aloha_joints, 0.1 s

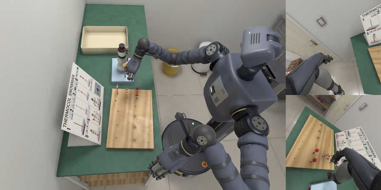R joints 32 33 -5 106 -119 99 143, 532 -267 166, 12 -9 -99, 51 86 -2, 32, tips 16 24 124, 23 71 125, 6 71 124, -10 41 65, -21 40 59. L joints 96 69 -65 124 72 -105 70, 462 316 349, 0 0 -100, -92 -38 0, 96, tips 15 12 123, 21 -106 124, 4 -106 125, -13 -107 122, -28 -104 102. Torso joints 691. Base. Camera 619 469 1090, -12 -53 -84, -99 11 7
[1.672, 1.198, -1.128, 2.171, 1.265, -1.825, 1.223, 1.00, 0.015, 0.012, 0.123, 0.021, -0.106, 0.124, 0.004, -0.106, 0.125, -0.013, -0.107, 0.122, -0.028, -0.104, 0.102, 0.556, 0.579, -0.081, 1.853, -2.081, 1.719, 2.497, 0.33, 0.016, 0.024, 0.124, 0.023, 0.071, 0.125, 0.006, 0.071, 0.124, -0.010, 0.041, 0.065, -0.021, 0.040, 0.059, 0.691, 0.000, 0.000, 0.000]

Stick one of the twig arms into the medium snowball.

[1.672, 1.199, -1.127, 2.170, 1.265, -1.825, 1.222, 1.00, 0.015, 0.012, 0.123, 0.021, -0.106, 0.124, 0.004, -0.106, 0.125, -0.013, -0.107, 0.122, -0.028, -0.104, 0.102, 0.519, 0.505, -0.134, 1.890, -2.118, 1.712, 2.617, 0.40, 0.015, 0.020, 0.124, 0.023, 0.073, 0.125, 0.006, 0.073, 0.125, -0.010, 0.040, 0.067, -0.021, 0.038, 0.060, 0.691, 0.000, 0.000, 0.000]
